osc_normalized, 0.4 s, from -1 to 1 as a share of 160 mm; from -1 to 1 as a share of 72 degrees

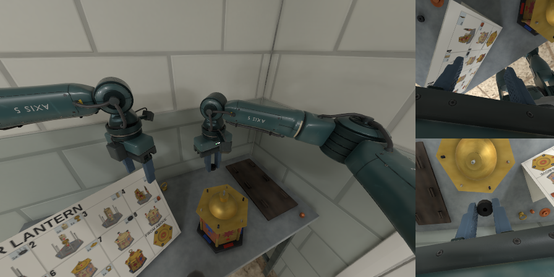R 481 -48 283, 0 0 -100, -46 89 0, 25. L 414 157 333, 0 1 -100, -52 -85 -1, 68. Base. Camera 119 -7 619, 85 -6 -53, -7 -100 0

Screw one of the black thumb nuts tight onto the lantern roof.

[0.000, 0.000, 0.000, 0.000, 0.000, 0.000, 0.70, 0.000, 0.000, 0.000, 0.000, 0.000, 0.000, -0.24, -0.086, -0.024, -0.146]
